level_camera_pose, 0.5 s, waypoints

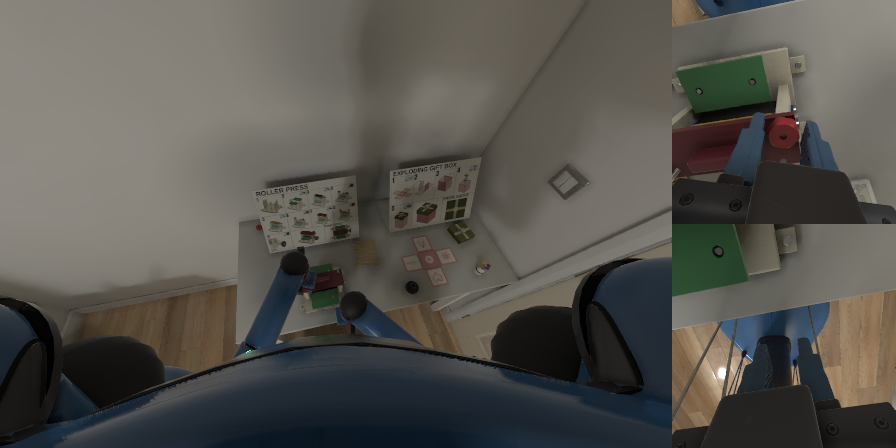R 48 848 134, 0 100 0, 98 0 20, 28. L -115 812 234, 0 100 0, -99 0 15, 37. Base. Camera 941, 0 85 53, 100 0 0
R512712283500600500598500520028 L471703309500600500401500515037 B500500500

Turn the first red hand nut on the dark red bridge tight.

R512712283499600500598501520028 L471703309500600500428500431037
